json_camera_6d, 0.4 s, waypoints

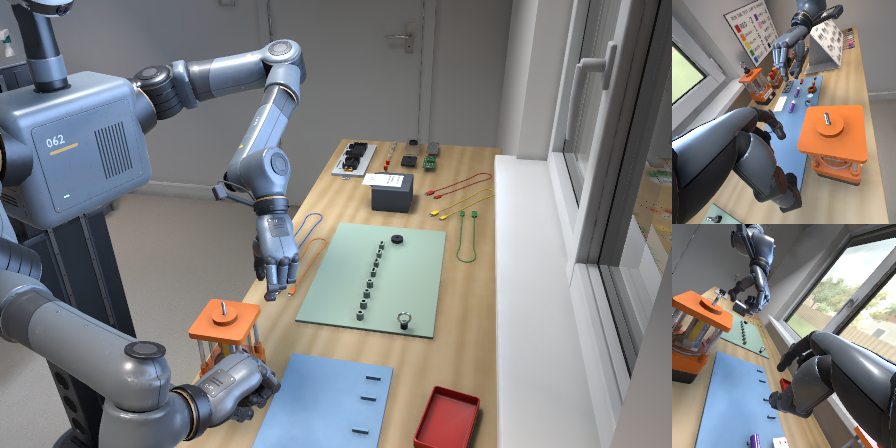R -116 251 819, 33 55 76, 54 -78 33, 18, tips 17 23 123, 26 70 125, 6 44 75, -13 40 67. L -127 119 1037, -15 89 43, -43 -45 78, 33, tips 17 -12 111, 27 -80 112, 6 -44 75, -13 -40 67. Base. Camera 797, -3 -87 -49
{"right": {"position": [-0.116, 0.251, 0.819], "rotation": [-0.776, -0.297, 0.556, 0.535, -0.777, 0.331], "gripper": 0.018, "thumb": [0.017, 0.023, 0.123], "index": [0.026, 0.070, 0.125], "middle": [0.006, 0.044, 0.075], "ring": [-0.013, 0.040, 0.067]}, "left": {"position": [-0.127, 0.119, 1.037], "rotation": [-0.889, 0.072, -0.452, -0.434, -0.450, 0.781], "gripper": 0.033, "thumb": [0.017, -0.012, 0.111], "index": [0.027, -0.080, 0.112], "middle": [0.006, -0.044, 0.075], "ring": [-0.013, -0.040, 0.067]}, "base": [0.000, 0.000, 0.000]}

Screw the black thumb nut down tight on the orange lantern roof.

{"right": {"position": [-0.116, 0.252, 0.819], "rotation": [-0.775, -0.297, 0.558, 0.539, -0.771, 0.338], "gripper": 0.018, "thumb": [0.017, 0.023, 0.123], "index": [0.026, 0.070, 0.125], "middle": [0.006, 0.044, 0.075], "ring": [-0.013, 0.040, 0.067]}, "left": {"position": [-0.118, 0.117, 1.043], "rotation": [-0.889, 0.075, -0.452, -0.434, -0.453, 0.779], "gripper": 0.033, "thumb": [0.017, -0.012, 0.111], "index": [0.028, -0.081, 0.112], "middle": [0.006, -0.044, 0.075], "ring": [-0.013, -0.041, 0.066]}, "base": [0.000, 0.000, 0.000]}
